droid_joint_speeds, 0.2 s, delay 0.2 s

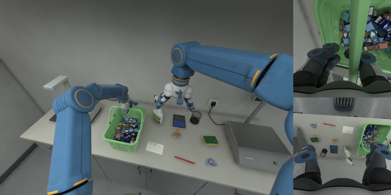R joints -20 26 13 84 -23 82 -52, 447 -25 1432, 0 0 -100, 0 100 0, 115, tips 0 -72 116, 15 70 117, -15 70 117. L joints 19 52 15 74 -42 41 14, 641 281 1161, 30 -1 -95, -95 0 -30, 9, tips 0 16 116, 15 -15 117, -15 -15 117. Torso joints 438. Camera 64 18 1783, 75 16 -64, 21 -98 0

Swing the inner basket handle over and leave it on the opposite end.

[0.01, 0.00, 0.00, 0.00, 0.00, 0.00, -0.01, 0.00, 0.000, 0.000, 0.000, 0.000, 0.000, 0.000, 0.000, 0.000, 0.000, 0.01, 0.30, -0.05, -0.24, -0.01, -0.09, -0.05, 0.92, 0.000, 0.000, 0.000, 0.000, 0.000, 0.000, 0.000, 0.000, 0.000, 0.000]
